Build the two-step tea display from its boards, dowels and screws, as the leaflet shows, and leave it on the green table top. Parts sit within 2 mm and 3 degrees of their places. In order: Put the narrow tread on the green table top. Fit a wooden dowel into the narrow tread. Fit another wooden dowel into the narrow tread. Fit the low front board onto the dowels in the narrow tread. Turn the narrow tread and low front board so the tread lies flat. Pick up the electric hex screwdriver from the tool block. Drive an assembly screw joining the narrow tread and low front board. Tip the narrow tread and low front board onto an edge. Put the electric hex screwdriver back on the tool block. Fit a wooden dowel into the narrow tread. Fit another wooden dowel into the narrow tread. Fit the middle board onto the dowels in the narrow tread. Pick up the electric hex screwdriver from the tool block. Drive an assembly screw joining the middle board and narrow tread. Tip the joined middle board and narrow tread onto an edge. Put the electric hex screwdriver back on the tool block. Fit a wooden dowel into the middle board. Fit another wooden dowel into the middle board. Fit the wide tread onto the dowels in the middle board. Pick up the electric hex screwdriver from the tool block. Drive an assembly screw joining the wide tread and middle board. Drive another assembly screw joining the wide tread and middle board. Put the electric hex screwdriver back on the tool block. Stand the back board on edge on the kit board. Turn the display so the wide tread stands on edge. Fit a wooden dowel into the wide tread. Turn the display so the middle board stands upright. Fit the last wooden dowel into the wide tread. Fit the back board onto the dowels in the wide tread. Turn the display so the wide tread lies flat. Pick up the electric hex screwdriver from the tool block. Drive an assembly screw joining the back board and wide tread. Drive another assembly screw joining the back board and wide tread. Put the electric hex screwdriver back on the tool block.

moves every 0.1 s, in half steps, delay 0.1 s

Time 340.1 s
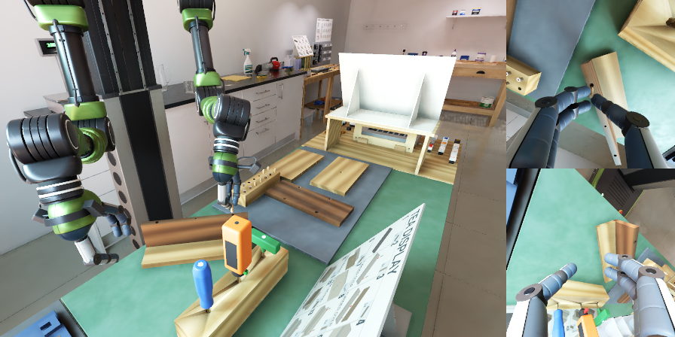C527 R430594351523591533498466594039t500471646i512528647m488527647e387563426 L483600395502600509473509404000t500509644i512491646m488494645e461555489

hold
hold
hold
L499506504492500497500
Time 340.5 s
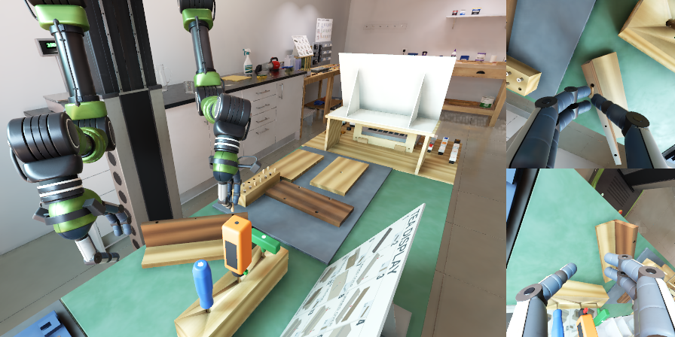C527 R430594351523592533498466594039t500471646i512528647m488527647e387563426 L483600395502600508474508404000t500509644i512491646m488494645e461555489

L501512506484500496500
L501518508t500498500i500505498
L501518508
L499512504
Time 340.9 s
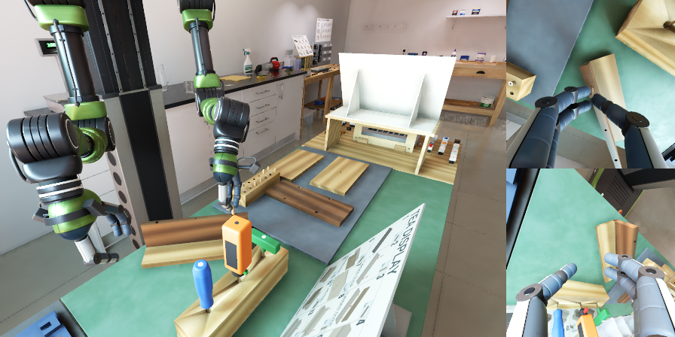C527 R430594351523592533498466594039t500471646i512528647m488527647e387563426 L484603395504600501474502404000t500510645i512492646m488494645e460557493

L500506502498500500500
Lt500499500i500503499m500499501
Li500502500
L499498504500500500500t500501500i500499500
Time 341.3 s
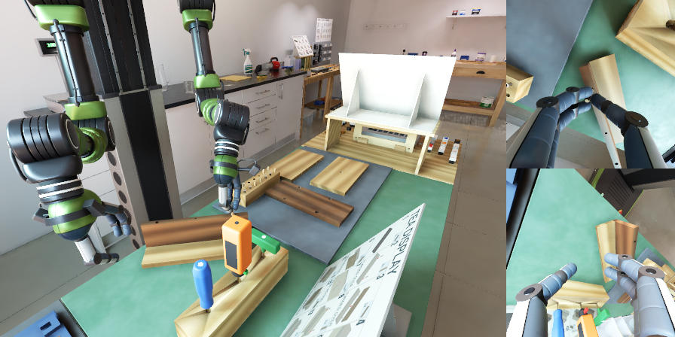C527 R430594351523591533498466594039t500471646i512528647m488527647e387563426 L484604395504600501474502404000t500509645i512494645m488493645e460557494

L499498504t500502500i500497500m500500499
Lt500503500i500496500m500499499
Lt500504500i500495500m500497499
Lt500504500i500495501m500496500
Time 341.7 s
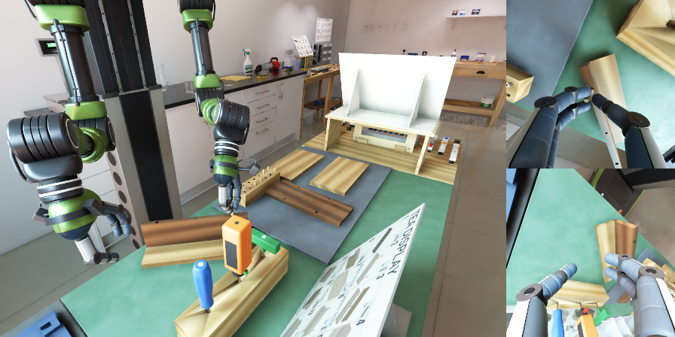C527 R430594351523592533498466594039t500471646i512528647m488527647e387563426 L484604395504600501474502404003t500512645i512491645m488492644e460557494

hold
hold
L500496502
L501486504496500501500
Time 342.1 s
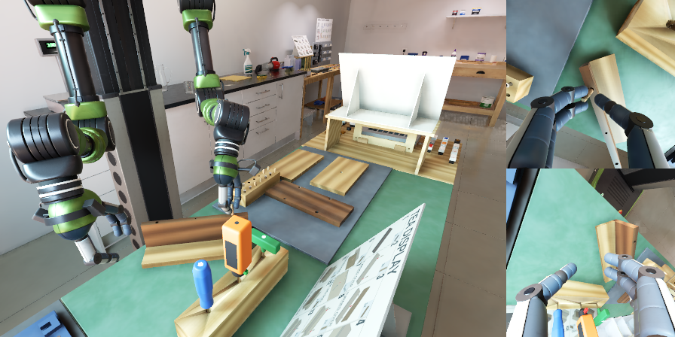C527 R430594351523591533498466594039t500471646i512528647m488527647e387563426 L484604395504600501474502404008t500514645i512488646m488490645e460557494

L503476507490500502500i500499500m500499501
L506478513481500507500t500501500m500498501
L507488517472502510500i500499500m500497501
L509496520466502513500m500497501
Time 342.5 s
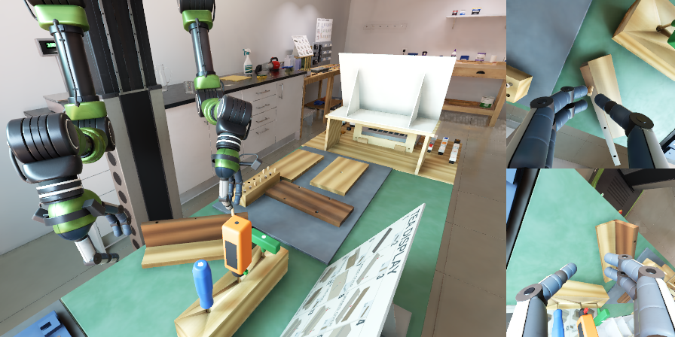C527 R430594351523591533498466594039t500471646i512528647m488527647e387563426 L484600396501600493473494404010t500515645i512487646m488488645e460558497

L509498520463502515500
L509498520463500515500i500499501
L509498518466500513500
L506498513476500509500i500499500
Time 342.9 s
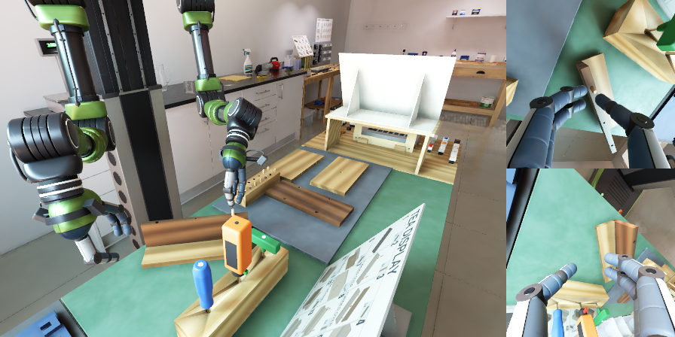C527 R430594351523591533498466594039t500471646i512528647m488527647e387563426 L486600399492596471474470408012t500515645i512486647m488486646e459562508

L503498507487500504500
hold
hold
hold
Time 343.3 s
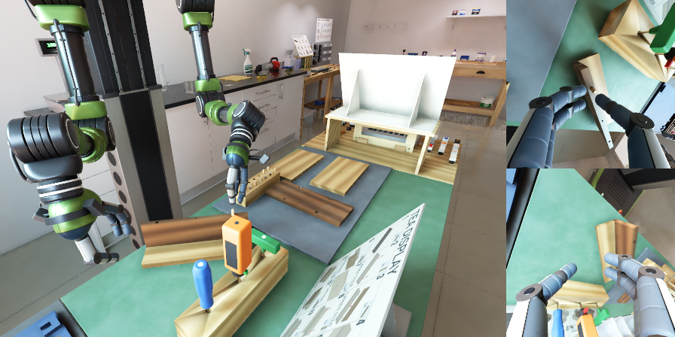C527 R430594351523591533498466594039t500471646i512528647m488527647e387563426 L486600399490593464475462411012t500515645i512485646m488486646e458563512

L498506502
L498512502
L498518502
L500522502
L500524502
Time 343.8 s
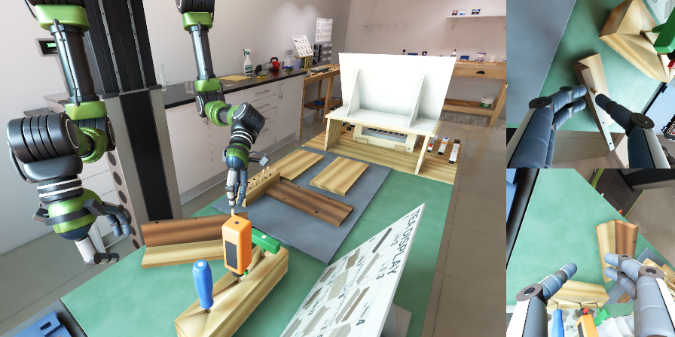C527 R430594351523592533498466594039t500471646i512528647m488527647e387563426 L486602399490593464475463411012t500515645i512485646m488486646e458563512

L501526504
L501526504
L501532506t500500501
L499540506
